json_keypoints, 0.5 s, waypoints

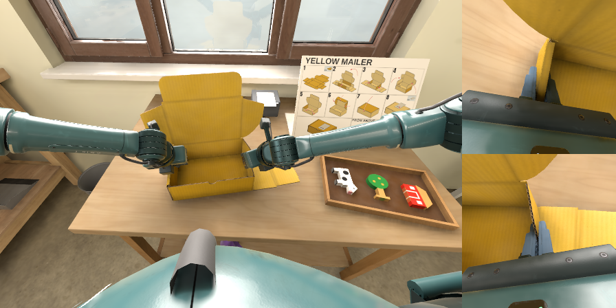R 525 -134 794, 63 20 -75, 29 -96 -1, 2. L 532 116 792, 50 -2 -87, 1 -100 2, 10. Base. Head -8 46. Camera 108 -11 1257, 69 -10 -72, -14 -99 0
{"right": {"points": [449.7, -157.4, 884.2, 521.9, -123.0, 794.1, 528.3, -144.2, 793.8]}, "left": {"points": [471.7, 118.1, 896.3, 531.7, 100.8, 792.7, 531.4, 131.2, 791.9]}, "base": [0.0, 0.0, 0.000], "head": [-0.140, 0.805]}

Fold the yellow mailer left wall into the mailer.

{"right": {"points": [450.2, -158.6, 878.6, 522.0, -125.4, 787.8, 527.8, -144.5, 787.6]}, "left": {"points": [472.1, 116.1, 894.2, 531.5, 103.4, 789.9, 531.4, 128.4, 789.9]}, "base": [-0.8, -0.1, 0.000]}
